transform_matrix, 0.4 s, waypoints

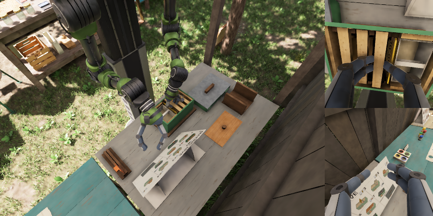R 491 -295 406, 58 -58 -58, -70 -71 0, 37, tips 0 -28 145, 12 27 147, -12 27 147. L 274 29 131, 0 7 -100, 5 -100 -7, 17, tips 0 17 145, 12 -17 146, -12 -17 146. Base. Camera 740 -409 1090, -43 32 -84, 68 73 -6
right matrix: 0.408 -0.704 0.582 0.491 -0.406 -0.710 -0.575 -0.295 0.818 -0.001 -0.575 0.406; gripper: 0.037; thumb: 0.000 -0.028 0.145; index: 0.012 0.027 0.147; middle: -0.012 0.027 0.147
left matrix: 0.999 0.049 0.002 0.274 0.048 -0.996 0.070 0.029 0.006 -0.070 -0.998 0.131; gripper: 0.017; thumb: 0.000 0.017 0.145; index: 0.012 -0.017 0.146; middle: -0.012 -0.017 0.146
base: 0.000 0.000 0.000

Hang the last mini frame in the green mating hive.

right matrix: 0.412 -0.707 0.575 0.491 -0.411 -0.707 -0.575 -0.295 0.813 0.000 -0.582 0.406
left matrix: 0.999 0.049 0.011 0.274 0.048 -0.997 0.061 0.029 0.014 -0.061 -0.998 0.131; gripper: 0.021; thumb: 0.000 0.018 0.145; index: 0.012 -0.019 0.146; middle: -0.012 -0.019 0.146
